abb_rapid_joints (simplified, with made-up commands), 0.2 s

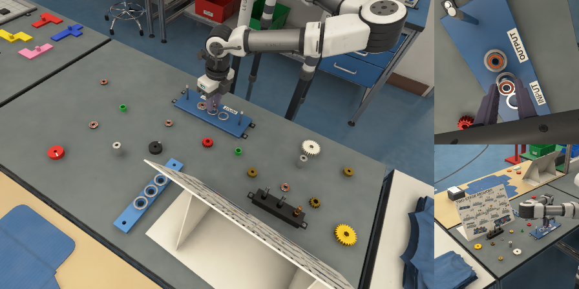R joints -62 96 108 137 99 73 26, 561 -25 45, 0 -1 -100, -98 20 0, 24. Torso joints 668. Base. Camera 1132 273 662, -56 -26 -79, -52 85 9
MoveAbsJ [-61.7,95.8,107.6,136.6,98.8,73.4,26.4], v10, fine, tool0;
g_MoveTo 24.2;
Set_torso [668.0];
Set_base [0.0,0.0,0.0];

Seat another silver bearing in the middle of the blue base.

MoveAbsJ [-61.6,95.5,108.1,136.4,99.4,73.2,26.4], v10, fine, tool0;
g_MoveTo 0.2;
Set_base [0.1,0.0,0.0];
